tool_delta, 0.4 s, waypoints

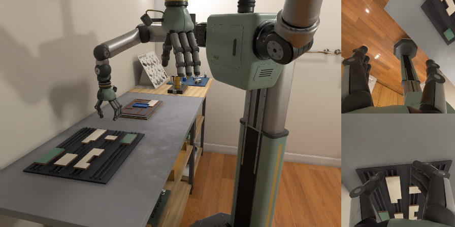R -312 452 1197, 4 100 0, 97 -4 -24, 64, tips 0 -41 145, 23 40 147, 0 40 147, -23 40 147. L 15 113 690, 0 100 0, -42 0 91, 126, tips 0 76 145, 23 -74 147, 0 -74 147, -23 -74 147. Base. Camera 537, 0 35 94, 100 0 0

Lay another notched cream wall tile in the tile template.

R386475512501500499501t500500500i500500500m500501500r500501500 L500499501500500500500 B500500500
